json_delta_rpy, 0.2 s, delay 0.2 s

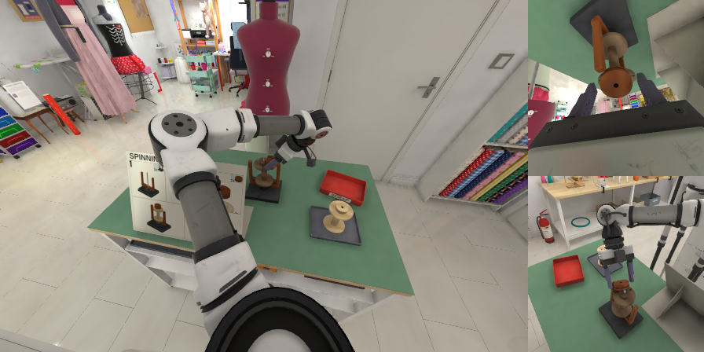R 771 82 191, 16 57 -81, -96 28 0, 72. Camera 251 16 612, 71 14 -69, 19 -98 0

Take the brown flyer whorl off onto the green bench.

{"arm": {"position": {"x": 0.2, "y": 0.1, "z": -0.1}, "grip": 0.26}}
